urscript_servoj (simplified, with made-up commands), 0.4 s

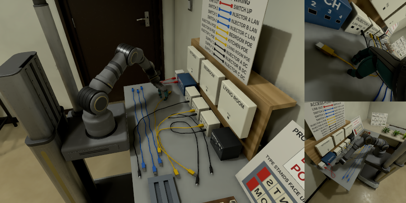R joints -42 57 16 77 -51 72 138, 419 307 762, 0 0 -100, 54 -84 0, 23, tips 12 21 104, 20 57 105, 5 58 105. Torso joints 497. Base. Camera 223 -691 1455, 10 81 -58, 98 -17 -7
servoj([-0.7390, 0.9948, 0.2788, 1.3472, -0.8872, 1.2636, 2.4052])
rq_move(181)
set_thumb([0.012, 0.021, 0.104])
set_index([0.020, 0.057, 0.105])
set_middle([0.005, 0.058, 0.105])
set_torso([0.497])
set_base([0.000, 0.000, 0.0000])

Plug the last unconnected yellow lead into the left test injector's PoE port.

servoj([-0.7364, 0.9638, 0.2843, 1.3547, -0.8774, 1.2822, 2.3905])
rq_move(180)
set_index([0.020, 0.058, 0.105])
set_middle([0.005, 0.057, 0.105])
